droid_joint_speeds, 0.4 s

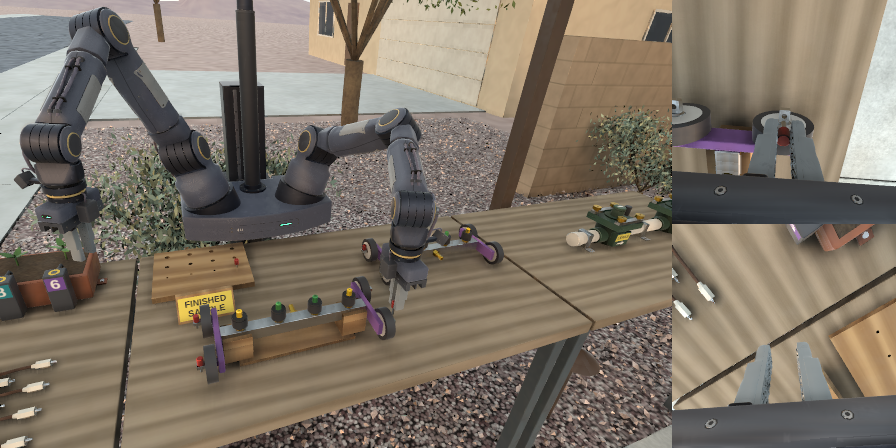R joints 21 14 -5 99 -19 59 -79, 395 -421 195, 0 0 -100, -88 48 0, 22. L joints 10 64 32 53 -50 77 -67, 642 183 111, 0 0 -100, 100 0 0, 11. Torso joints 592. Base. Camera 1186 -211 641, -81 35 -47, 37 93 6

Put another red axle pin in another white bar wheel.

[0.00, 0.00, 0.00, 0.00, 0.00, 0.00, 0.00, 0.80, 0.00, 0.02, -0.01, 0.00, 0.00, -0.01, 0.00, 0.93, 0.000, 0.000, 0.000, 0.000]
